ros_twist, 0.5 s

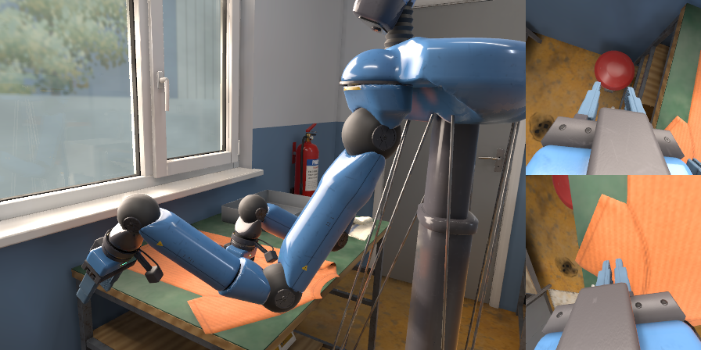R 399 150 60, 22 14 -97, -12 -98 -17, 10. L 609 392 154, 57 -10 -82, -17 -99 0, 45. Base. Camera 92 988 546, 26 -95 -20, -96 -27 2

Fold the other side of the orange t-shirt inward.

right_twist: {linear: {x: 0.035, y: 0.063, z: -0.027}, angular: {x: -0.14, y: 0.24, z: -0.19}}
right_gripper: {position: 0.054}
left_twist: {linear: {x: 0.000, y: 0.000, z: 0.000}, angular: {x: 0.00, y: 0.00, z: 0.00}}
left_gripper: {position: 0.045}
cmd_vel: {linear: {x: 0.000, y: 0.000}, angular: {z: 0.000}}
